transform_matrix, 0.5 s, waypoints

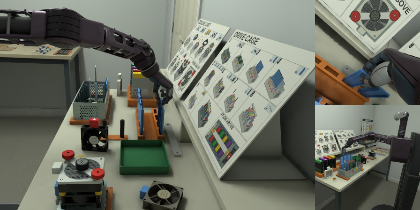R 676 -253 116, -4 1 -100, 94 -35 -4, 1, tips 13 31 104, 19 45 105, 5 44 105, -8 34 54, -18 33 49. Base. Camera 244 -1042 458, 43 82 -37, 89 -44 6
matrix: 0.345 0.938 -0.036 0.676 0.939 -0.345 0.013 -0.253 0.000 -0.038 -0.999 0.116; gripper: 0.001; thumb: 0.013 0.031 0.104; index: 0.019 0.045 0.105; middle: 0.005 0.044 0.105; ring: -0.008 0.034 0.054; little: -0.018 0.033 0.049
base: 0.000 0.000 0.000

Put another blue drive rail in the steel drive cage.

matrix: 0.353 0.935 -0.028 0.663 0.936 -0.353 0.014 -0.234 0.003 -0.031 -1.000 0.219; gripper: 0.000; thumb: 0.014 0.040 0.102; index: 0.019 0.040 0.104; middle: 0.005 0.039 0.104; ring: -0.008 0.034 0.051; little: -0.017 0.033 0.046
